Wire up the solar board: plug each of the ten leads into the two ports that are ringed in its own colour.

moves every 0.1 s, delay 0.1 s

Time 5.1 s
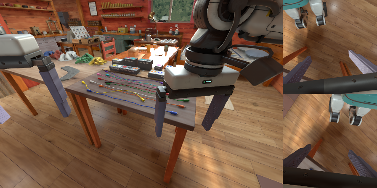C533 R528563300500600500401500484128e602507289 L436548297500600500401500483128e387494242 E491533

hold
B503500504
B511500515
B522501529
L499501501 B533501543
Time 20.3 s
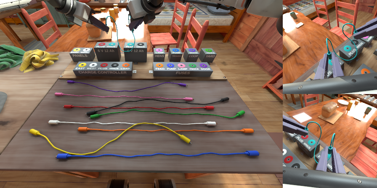C548 R485548400459560569584495554012e565508299 L455550400541560569584504446013e397513285 E500549

R496522505503502505500 L503516504502498496500
R498514503 L502509502501499498500
R499506501 L500504501
L500502500
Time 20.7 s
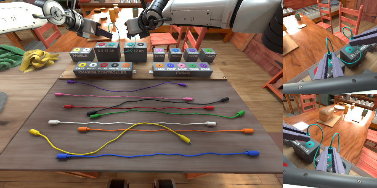C548 R482557403457553573586500551012e564512300 L457558402542553574587500451013e395517285 E500549

hold
hold
R500503500 L500503499
R501505500 L500506499499501501500e502498501
R501509500 L500509500e503500503
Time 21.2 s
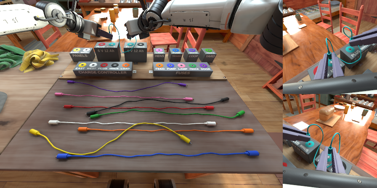C548 R482558403457553573586500551012e564513301 L457559402542553574587500451013e396517285 E500549

R501511499 L500510500499500501500
R500511499 L499511500
R500508500 L500510500499500500500
R500508500499500500500 L500511499498500501500
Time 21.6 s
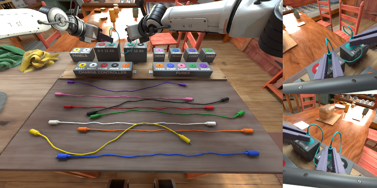C548 R483562403457553573586500551012e564514301 L457563402541555573587500450013e396517286 E500549

R501511499498500499500 L499515499
R501515499 L499521498496500502500
R501520499496501498500 L498527497
R502524498495501497500 L498531497494500503500
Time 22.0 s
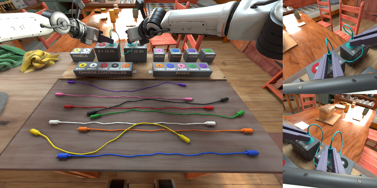C548 R483564403457552573586500551012e564515302 L457564403541554574587501451013e396519287 E500549

R502528498494500496500 L498535497492500504500
R502532497493500496500 L498535497
R502533497
R502532497493500496500 L497533497
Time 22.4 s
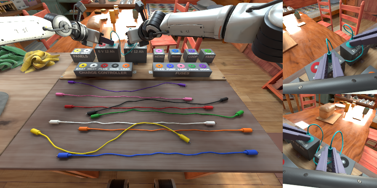C548 R482565404457553573586500551012e563517303 L457566404541553574587501451013e396520288 E500549

L498531497
R502525498494501497500e496501500 L498525498493501503500
R502518499496501498500 L498518498494501502500
R501510500497501498500 L499510499496501502500
